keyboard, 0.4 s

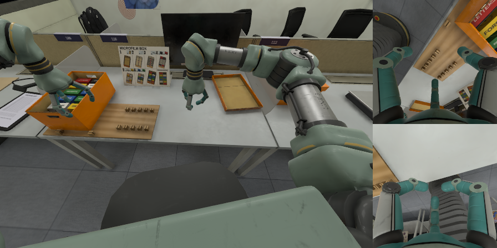R 30 410 433, 0 100 0, 64 1 -77, 29, tips 0 -23 133, 20 12 133, -19 11 133. L -459 360 382, 0 100 0, -90 0 44, 100, tips 0 58 146, 50 -29 146, -50 -29 146. Base. Head -10 52. Camera 622, 0 79 61, 100 0 0

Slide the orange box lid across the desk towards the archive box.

R> d81 f13 w41 e10
